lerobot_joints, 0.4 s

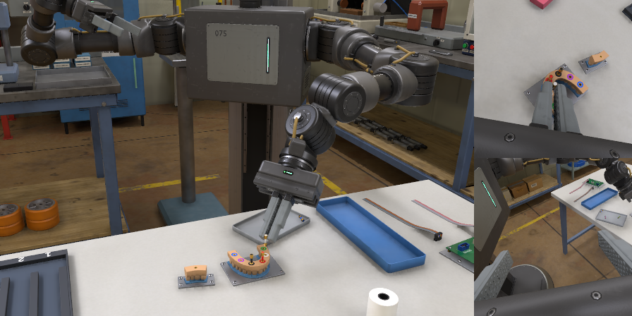R joints 76 64 -26 122 -65 51 -97, 379 -227 339, -8 90 -42, 99 13 10, 110. L joints 85 34 -87 78 -45 -23 111, 773 231 64, 70 -19 -69, -22 -97 5, 5. Torso joints 606. Camera 1465 377 480, -89 -26 -37, -28 96 0
{"right_j1.pos": 75.6, "right_j2.pos": 63.7, "right_j3.pos": -26.3, "right_j4.pos": 122.5, "right_j5.pos": -65.1, "right_j6.pos": 50.9, "right_j7.pos": -97.1, "right_grip.pos": 100, "left_j1.pos": 85.2, "left_j2.pos": 34.3, "left_j3.pos": -86.8, "left_j4.pos": 77.5, "left_j5.pos": -45.3, "left_j6.pos": -22.7, "left_j7.pos": 110.9, "left_grip.pos": 4, "t1.pos": 606.3}

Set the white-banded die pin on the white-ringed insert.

{"right_j1.pos": 75.6, "right_j2.pos": 63.7, "right_j3.pos": -26.2, "right_j4.pos": 122.5, "right_j5.pos": -65.0, "right_j6.pos": 50.9, "right_j7.pos": -97.1, "right_grip.pos": 100, "left_j1.pos": 83.8, "left_j2.pos": 34.4, "left_j3.pos": -87.0, "left_j4.pos": 77.6, "left_j5.pos": -43.6, "left_j6.pos": -23.4, "left_j7.pos": 109.9, "left_grip.pos": 4, "t1.pos": 606.4}
